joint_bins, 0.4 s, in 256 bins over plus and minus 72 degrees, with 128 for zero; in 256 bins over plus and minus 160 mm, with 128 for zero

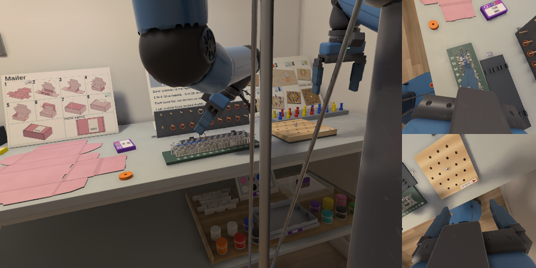R joints -5 -2 119 -1 -109 5, 435 -187 163, 14 0 -99, 0 -100 0, 94. L joints -26 -4 97 -37 -103 101, 402 203 80, 10 61 -79, 99 -17 -1, 0. Torso joints 755. Base. Camera -223 172 250, 96 4 -28, 2 -100 -8

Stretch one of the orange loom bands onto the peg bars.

128 128 128 128 128 128 255 128 128 126 127 130 129 0 128 128 128 128
